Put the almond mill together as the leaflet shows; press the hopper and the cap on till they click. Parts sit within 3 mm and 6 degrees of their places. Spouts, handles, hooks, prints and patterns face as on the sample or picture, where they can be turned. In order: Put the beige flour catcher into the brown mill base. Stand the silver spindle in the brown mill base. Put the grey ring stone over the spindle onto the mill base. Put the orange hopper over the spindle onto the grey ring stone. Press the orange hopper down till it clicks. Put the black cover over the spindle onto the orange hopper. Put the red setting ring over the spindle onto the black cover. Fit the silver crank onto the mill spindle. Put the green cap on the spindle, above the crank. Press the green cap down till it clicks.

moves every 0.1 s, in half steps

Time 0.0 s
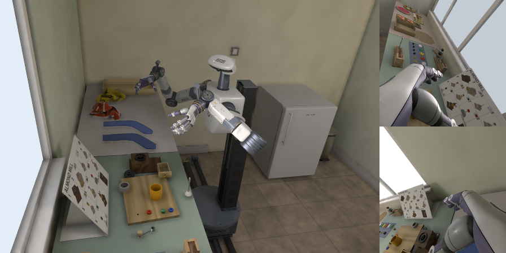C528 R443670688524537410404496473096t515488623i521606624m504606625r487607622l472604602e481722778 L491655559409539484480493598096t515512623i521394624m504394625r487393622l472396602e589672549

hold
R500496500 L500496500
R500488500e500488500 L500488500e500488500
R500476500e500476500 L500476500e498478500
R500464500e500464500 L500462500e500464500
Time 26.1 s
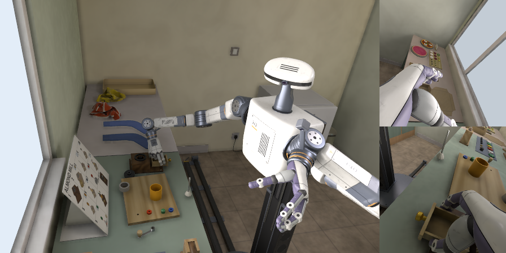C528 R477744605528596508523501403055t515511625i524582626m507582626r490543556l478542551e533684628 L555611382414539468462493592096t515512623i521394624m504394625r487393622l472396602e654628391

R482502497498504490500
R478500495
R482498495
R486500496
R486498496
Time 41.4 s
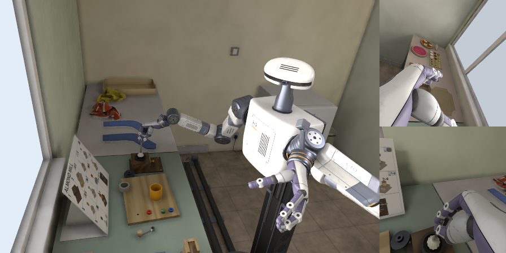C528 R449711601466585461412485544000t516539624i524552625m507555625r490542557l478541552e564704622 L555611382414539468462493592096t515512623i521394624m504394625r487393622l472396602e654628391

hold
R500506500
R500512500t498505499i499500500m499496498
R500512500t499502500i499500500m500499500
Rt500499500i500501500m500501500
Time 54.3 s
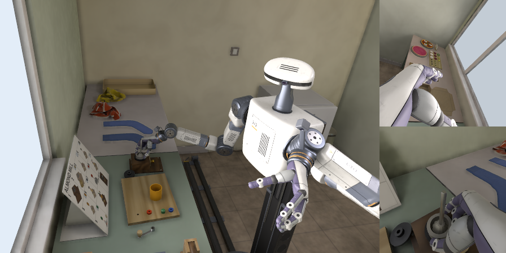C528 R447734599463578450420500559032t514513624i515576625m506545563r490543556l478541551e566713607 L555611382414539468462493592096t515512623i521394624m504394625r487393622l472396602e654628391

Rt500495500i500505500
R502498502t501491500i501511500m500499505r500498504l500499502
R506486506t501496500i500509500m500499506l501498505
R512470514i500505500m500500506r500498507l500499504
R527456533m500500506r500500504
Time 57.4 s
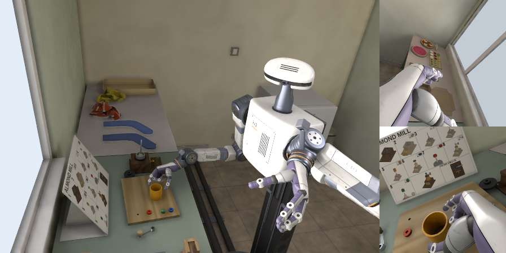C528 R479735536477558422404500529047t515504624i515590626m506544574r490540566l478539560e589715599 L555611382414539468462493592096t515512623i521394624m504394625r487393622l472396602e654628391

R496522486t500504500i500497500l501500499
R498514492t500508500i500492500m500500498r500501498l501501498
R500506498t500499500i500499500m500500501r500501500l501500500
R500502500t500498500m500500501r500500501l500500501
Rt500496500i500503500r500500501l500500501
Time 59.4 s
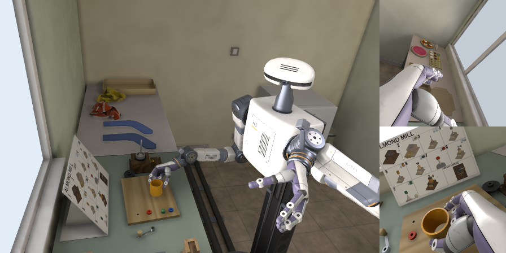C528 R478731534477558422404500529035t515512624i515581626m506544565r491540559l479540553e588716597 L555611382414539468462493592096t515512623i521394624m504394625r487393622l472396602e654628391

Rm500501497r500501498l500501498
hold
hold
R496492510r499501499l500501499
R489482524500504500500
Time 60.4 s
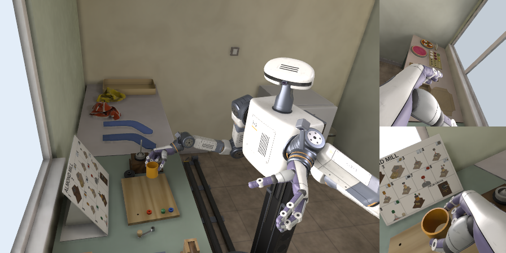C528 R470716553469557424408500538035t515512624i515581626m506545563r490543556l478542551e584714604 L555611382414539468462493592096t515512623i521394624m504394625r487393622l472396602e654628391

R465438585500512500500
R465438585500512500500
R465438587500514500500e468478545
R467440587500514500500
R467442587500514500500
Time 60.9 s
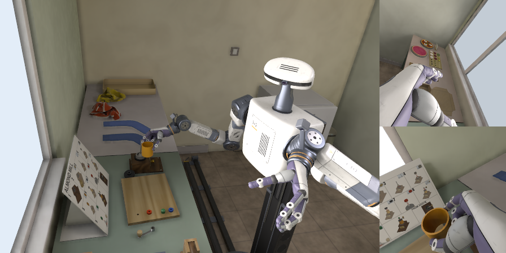C528 R461701575460557428413500549035t515512624i515581626m506545563r490543556l478542551e576709615 L555611382414539468462493592096t515512623i521394624m504394625r487393622l472396602e654628391

R465450587500514500500
R463462591500514500500
R463480593500512500500
R463500589500512500500
R470528567500510500500
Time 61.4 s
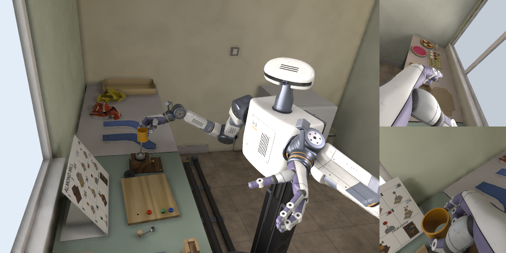C528 R451695598453557433418501558035t515513624i515581626m506545563r490543556l478542551e570704623 L555611382414539468462493592096t515512623i521394624m504394625r487393622l472396602e654628391

R479554541
R488580514502504500500
R494592498
R496588492
R498570494
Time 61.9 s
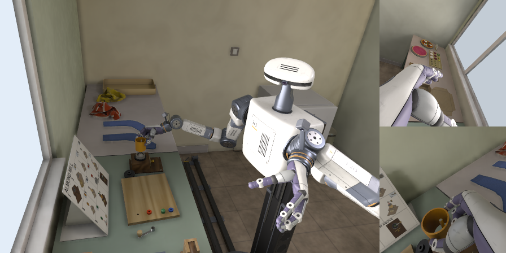C528 R449713601452558434420500559035t515513624i515581626m506545563r490543556l478542551e572707618 L555611382414539468462493592096t515512623i521394624m504394625r487393622l472396602e654628391

R500548498
R500528498
R500512500
hold
hold
R502504500
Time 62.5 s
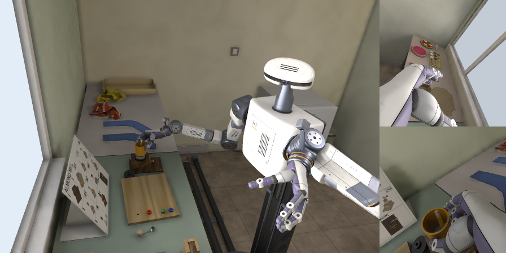C528 R449720600451558434420500560035t515513624i515581626m506545563r490543556l478542551e573708617 L555611382414539468462493592096t515512623i521394624m504394625r487393622l472396602e654628391

R502506500
R500510500
R500510500
R500510500
R500510500
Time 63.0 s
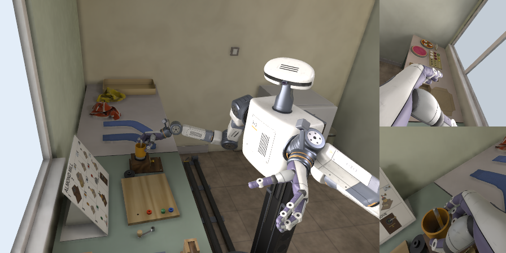C528 R449722600451558434420500560035t515513624i515581626m506545563r490543556l478542551e574708616 L555611382414539468462493592096t515512623i521394624m504394625r487393622l472396602e654628391

R500508500
hold
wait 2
R500504500
R500508500
R500512500
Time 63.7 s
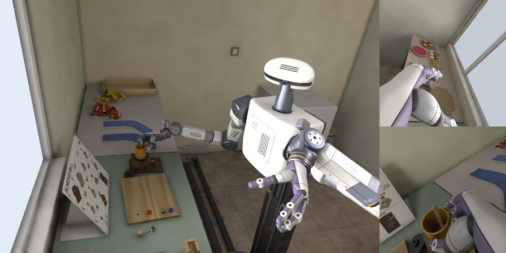C528 R449724600451558434420500560035t515513624i515581626m506545563r490543556l478542551e574709616 L555611382414539468462493592096t515512623i521394624m504394625r487393622l472396602e654628391

R500510500t501509499i501491499
R500508500t500503500i500497500
Rt500499500i500501500
Rt500497500i500503500
R500500500t500495500i500505500
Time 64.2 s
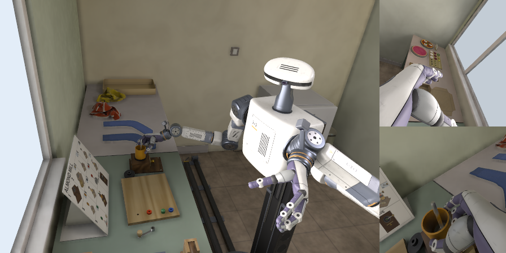C528 R449726600451558434420500560038t515511624i515583626m506545563r490543556l478542551e574709616 L555611382414539468462493592096t515512623i521394624m504394625r487393622l472396602e654628391

Rt500491500i500509500m500499505r500498504l500498504
Rt500493500i500507500m500499506r500499503l500499503
R500490500t500496500i500503500m500500506r500498507l501498506
R500480500m500500506r500499504l500500504
R500466500m500500505r500500504
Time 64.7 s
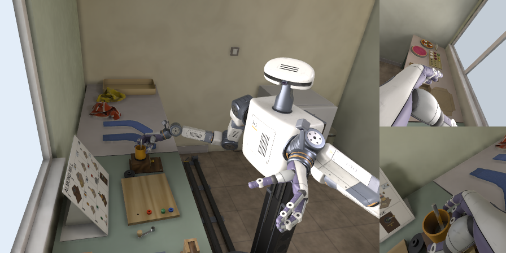C528 R449724600451558434420500560049t515503625i515590626m506544570r490541562l479540556e574709616 L555611382414539468462493592096t515512623i521394624m504394625r487393622l472396602e654628391

R500460500t500505500i500496500m500499505r500499504l500499503e498492514
R500464500t500511500i500490500
R500476500t500511500i500490500m500500501l501499502
R498488498508500494500t500510500i500490500
R498494496516500489500t500501500i500498500
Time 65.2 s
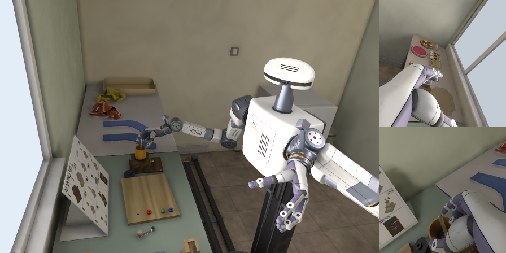C528 R449717600452560435420500560032t515514625i515580626m506543574r490540566l479539559e573707618 L555611382414539468462493592096t515512623i521394624m504394625r487393622l472396602e654628391

R496496494525500483500t501506499i501494499m500500498r500500498l500501498
R496498494529500479500t500502500i500497500m500500501r499500500l500501500
R494496494531500477500t500503500m500500501l500500501
R496498494529500477500t500502500i500496500m500500501r500500501l500500501
R496498494529500477500t500501500i500500499
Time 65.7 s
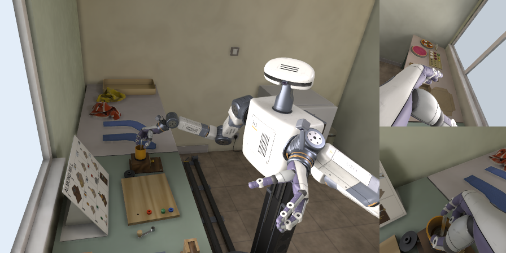C528 R448717599464580452420500560026t515518624i515575626m506543575r490540566l478539560e564704621 L555611382414539468462493592096t515512623i521394624m504394625r487393622l472396602e654628391

R496498494529498477500i500501500
R496498494527498481500
R496498496523500485500i500501500
R498498496516500489500
R498500498510500492500
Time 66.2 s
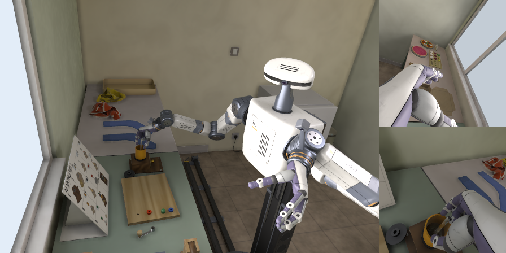C528 R448717599477592469420500560026t515518624i515576625m506544574r490540566l478539559e554700624 L555611382414539468462493592096t515512623i521394624m504394625r487393622l472396602e654628391

R500508500
R500516500
R500526498
R500530500
R502538500
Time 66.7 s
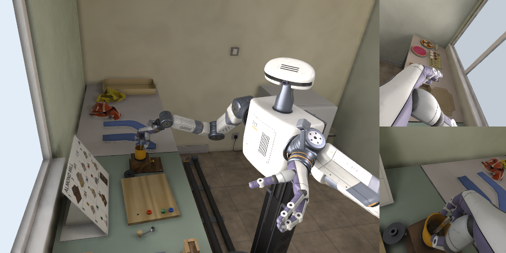C528 R448719599478594473420498560026t515518624i516575625m506544574r490540566l478539559e554700623 L556611382414538468462493592096t515512623i521394624m504394625r487393622l472396602e654628391

R502546498i499500501
R500548498
R498550498t499504500i499499501
R498552498t500508499i500494500m500500498r500500498l501500498
R498550498t499512498i500490499m500500497r500500497
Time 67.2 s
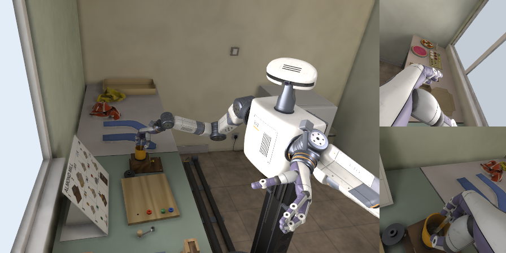C528 R448719599475593473420496560025t517519624i516575625m506544573r490540565l479539558e555700623 L557611381413538468462492592096t515512623i521394624m504394625r487393622l472396602e654628391

R498540498i500491499m500500497l501500497e500500502
R498526498t499510499m500500497r500500498
R498504498t499505500i500496500m500500499r500500499
R500482498t498496500i499504500m500500502r500500502l500500502
R500456498t499489500i499510500m500500504l500500502
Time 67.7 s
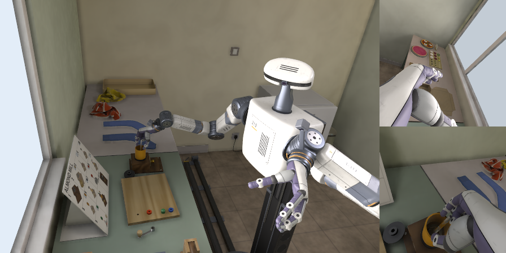C528 R448717599479594473420499560024t515520624i516575625m506544572r490540564l479539557e553699624 L555611382414539468462493592096t515512623i521394624m504394625r487393622l472396602e654628391

R500436500t499487500
R502446500t500491500r500500502l500500502
R500464500
R500486500
hold
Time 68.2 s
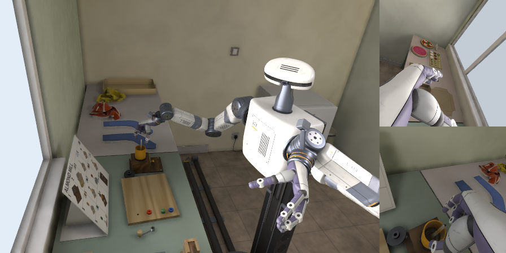C528 R448707599479594472420500560041t515508624i515585625m506544574r490540566l479539560e549696626 L555611382414539468462493592096t515512623i521394624m504394625r487393622l472396602e654627391

hold
hold
hold
R500488500
R498476498t500495500i500506500
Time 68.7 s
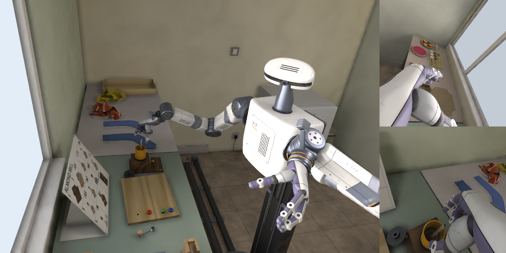C528 R448706599479594472420500560041t515508624i515585625m506544574r490540566l479539560e549696626 L555611382414539468462493592096t515512623i521394624m504394625r487393622l472396602e654627391

R492468486504492496500t500494500i500507500
R487472474506484494500
R481492461510476492500t500497500
R478514455514470490500
R479536457518468491500
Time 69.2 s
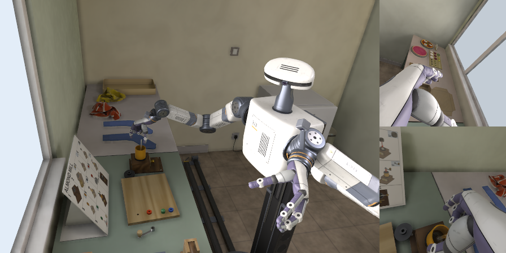C528 R444704591490597478410500544050t515502624i515591625m506544574r490540566l479539560e540691627 L555611382414539468462493592096t515512623i521394624m504394625r487393622l472396602e654627391

R481546465518466493500
R485554467516466495500
R485554467518466495500
R487554468518468497500
R485554467518468497500
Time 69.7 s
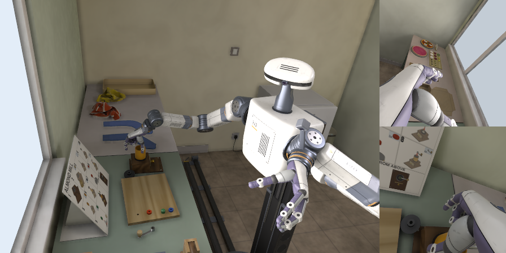C528 R441717583499600493401500516051t515502624i515591625m506544574r490540566l479539560e535690624 L555611382414539468462493592096t515512623i521394624m504394625r487393622l472396602e654627391

R485554465516468495500
R485556465518466495500
R487556468518466495500
R487554468518468495500
R487546470516472495500
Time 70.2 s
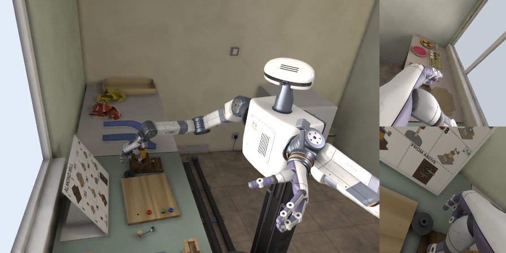C528 R438730576504600508401505490051t515502624i515591625m506544574r490540566l479539560e530691619 L555611382414539468462493592096t515512623i521394624m504394625r487393622l472396602e654627391

R489540474512476496500
R493528482508482498500
R496518490506490498500
R498508496
R500504498500498500500
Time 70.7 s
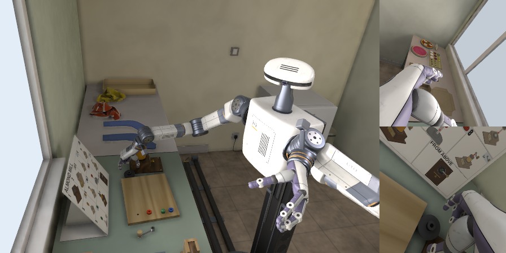C528 R436737572505599516403509477051t515502624i515591625m506544574r490540566l479539560e527691615 L555611382414539468462493592096t515512623i521394624m504394625r487393622l472396602e654627391

hold
hold
hold
R500508502
R500518504498500500500
R500532506496500498500
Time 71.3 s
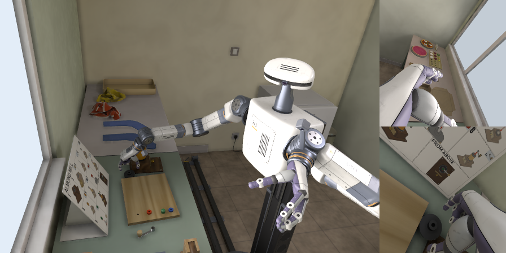C528 R436739573505599515403508477051t515502624i515591625m506544574r490540566l479539560e527692615 L555611382414539468462493592096t515512623i521394624m504394625r487393622l472396602e654627391

R500542508494502498500t500505500i500495500
R500544506
R502536504498500500500t500505500
R502524502t500504500i500494500m500500499r500500499
R502514500t500501500i500499500m499500500r500501500
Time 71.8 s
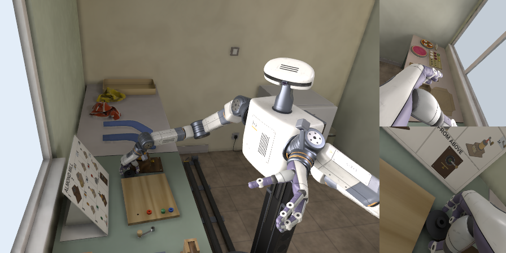C528 R436748574506599512403509477041t515508624i515584625m506544574r490540566l479539560e529694614 L555611382414539468462493592096t515512623i521394624m504394625r487393622l472396602e654627391

R500506500m500500501
Rm500500501
hold
Rt500504500i500494500
hold
Rt500505500i500494500
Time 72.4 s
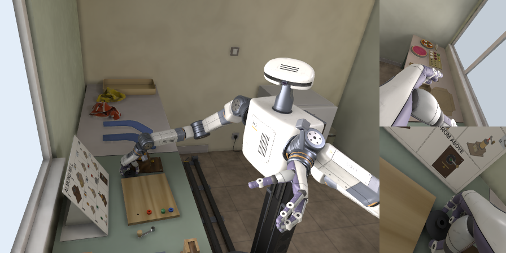C528 R436748574506599512403509477037t515510624i515581625m506544575r490541566l479539560e529694613 L555611382414539468462493592096t515512623i521394624m504394625r487393622l472396602e654627391

Rt500504500i500495500
Rt500503500i500497500m500500499
Rt501507500i501493500m500500497r500500498l500500498
Rt501511499i501488499r500500497
Rm500500497l501500497
Rt500513499i501488499m500500497r500500497
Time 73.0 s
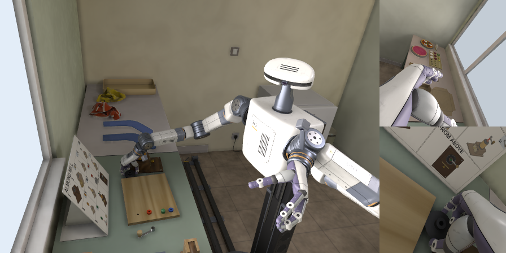C528 R436748574506599512403509477035t515511624i515579625m506544571r490541564l479539557e529694613 L555611382414539468462493592096t515512623i521394624m504394625r487393622l472396602e654627391

R498494500m500500497r500500497l501501498
R500488500m500500497l500500498
R500472500m500500497r500500497l500500498
R500462500
R500460500m500500497r500500497l500501498
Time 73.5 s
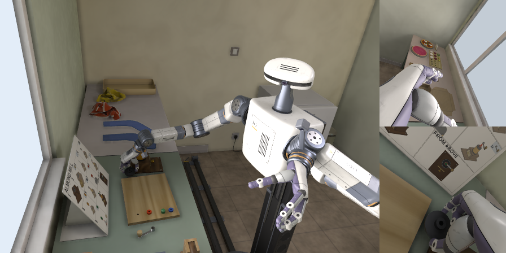C528 R436743574506599512403509477035t515512624i515579625m506544567r491540560l479540554e529693615 L555611382414539468462493592096t515512623i521394624m504394625r487393622l472396602e654627391

R500470500
R500482500m500500497r499501497l500501498
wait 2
Rt501512499m500501499r500501499l500501499
hold
R500492500
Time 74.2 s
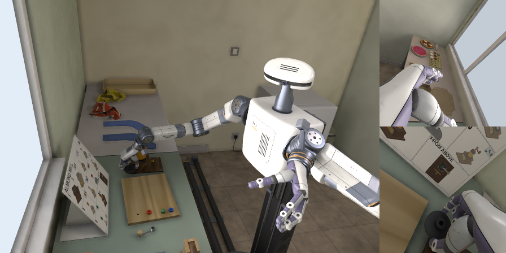C528 R436739574506599512403509477035t515512624i515579625m506545563r490542556l478542552e528692615 L555611382414539468462493592096t515512623i521394624m504394625r487393622l472396602e654627391

R500476500
R500450502498500500500
R502422504498498500500e489468524
R505406516496492500500
R513408530492482500500
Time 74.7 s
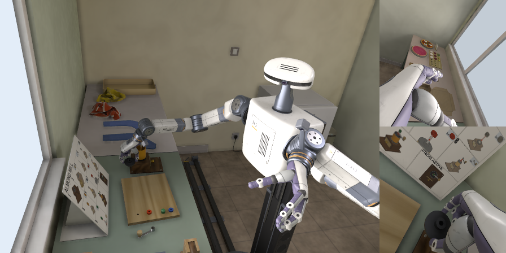C528 R436725575505599511404508475035t515512624i515579625m506545563r490542556l478542551e527686620 L555611382414539468462493592096t515512623i521394624m504394625r487393622l472396602e654628391

R520420549488474498500
R524428561484468497500
R526434567482464497500
R526434569482462497500
R528444571484462497500e527464541
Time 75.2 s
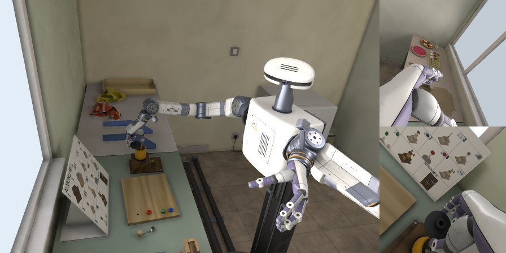C528 R442709587505600501413505452035t515512624i515579625m506545563r490542556l478542551e533673635 L555611382414538468462493592096t515512623i521394624m504394625r487393622l472396602e654628391

R530462573484462495500
R526488561486470496500
R515508537492482498500
R506518514
hold
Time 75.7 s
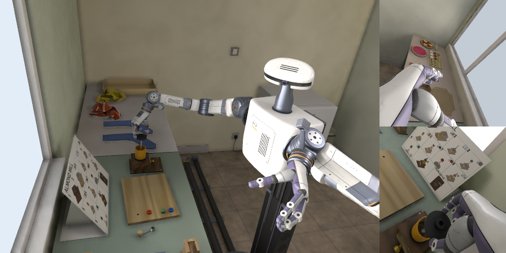C528 R447704601508599492427500431035t515512624i515579625m506545563r490542556l478542551e537671639 L555611382414538468462493592096t515512623i521394624m504394625r487393622l472396602e654627391

R500504500
hold
hold
R500504500
R500510500
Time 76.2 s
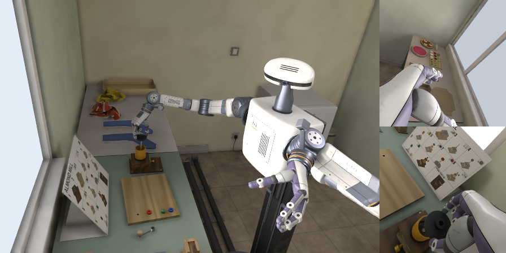C528 R447705601508599492427501431035t515512624i515579625m506545563r490542556l478542551e537672639 L555611382414539468462493592096t515512623i521394624m504394625r487393622l472396602e654627391

R500516500
R500522498
R498530496
R496542492
R494548490t500513499i501487498r500501499
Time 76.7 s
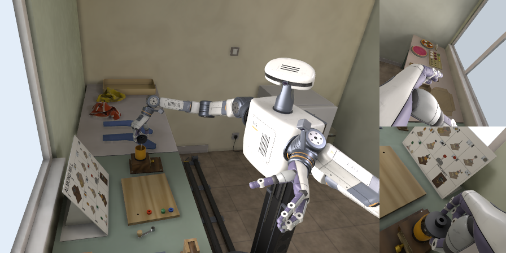C528 R447711600508599492427501431031t515515624i515576625m506545563r490542556l478542551e538674638 L556611382414538468462493592096t515512623i521394624m504394625r487393622l472396602e654627391

R492538490t500512499i501487498
R496526492t500509499i501489498
R500514494t500508499i500492499
R502506496t500507499i500494499
R500502500t500506499i500495499
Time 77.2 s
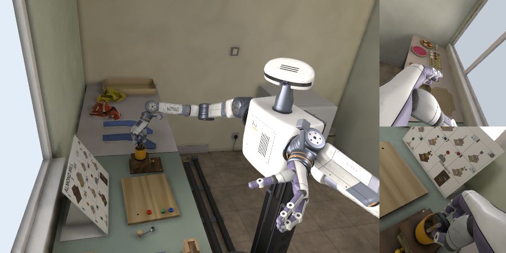C528 R446717599508599492427501431010t516528623i516562623m506545563r490543556l478542551e537677636 L555611382414539468462493592096t515512623i521394624m504394625r487393622l472396602e654627391

Rt501505499i501494499
Rt500505499i501493499
hold
Rt499506499
R498498500i500493499
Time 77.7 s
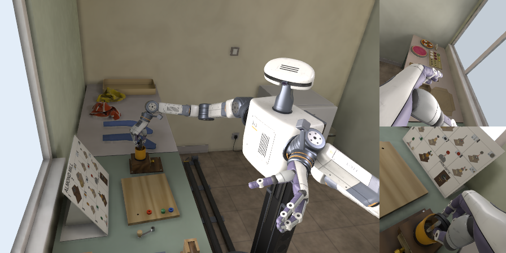C528 R446717598508599492427501431006t516531623i516560624m506545563r490543556l478542551e537677636 L555611382414539468462493592096t515512623i521394624m504394625r487393622l472396602e654627391

R494498500t499506499
R490496500t499507499i501492498
R488494498t499508498i501491497
R488492496t499509498
R488492496
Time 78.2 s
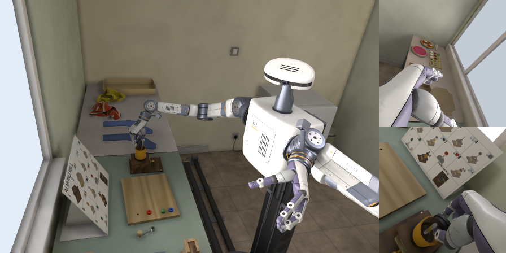C528 R444715598508599492427501431005t516531623i516558624m506545563r490543556l478542551e535677635 L555611382414539468462493592096t515512623i521394624m504394625r487393622l472396602e654627391

R490492498
R492492498
R494494498
hold
hold
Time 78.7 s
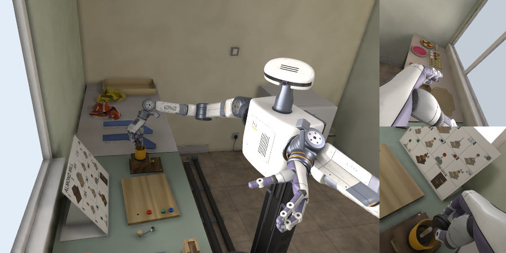C528 R442714597508599492427501431004t515532624i516558624m506545563r490543556l478542551e533676634 L555611382414539468462493592096t515512623i521394624m504394625r487393622l472396602e654627391

hold
R496478496
R486462490500500502500
R465484479500504506500
R451526466502506512500
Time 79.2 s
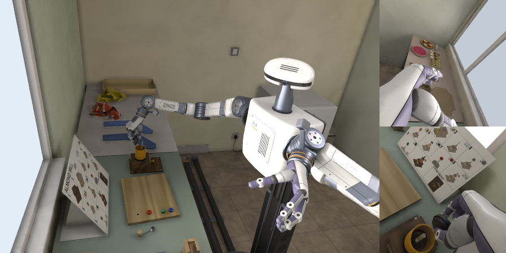C528 R439710595506600492427499432004t515532624i516558624m506545563r490543556l478542551e531675633 L555611382414538468462493592096t515512623i521394624m504394625r487393622l472396602e654627391

R462550449502508514500
R486552433503508516500
R521550421503508516500
R547544408503508518500
R559540404501508518500
